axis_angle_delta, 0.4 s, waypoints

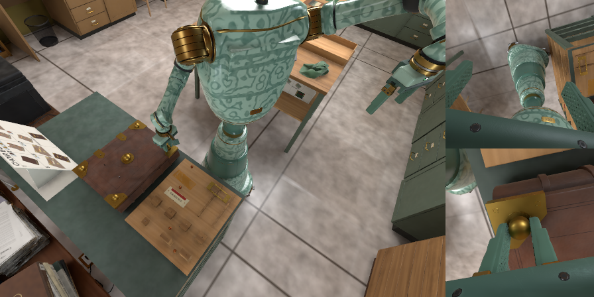R 26 -378 99, 0 0 -100, 52 -85 0, 25. L 445 195 598, 0 0 -100, 0 -100 0, 110. Base. Camera 638 -447 1008, -46 29 -84, 41 91 8

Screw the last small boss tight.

right position: 0.0 -0.1 0.0; rotation: 0.00 -0.01 -1.00 53.9; gripper: 0.0
left position: 0.0 -0.1 0.0; rotation: 0.64 0.76 0.12 0.3
base: 0.0 0.0 0.1
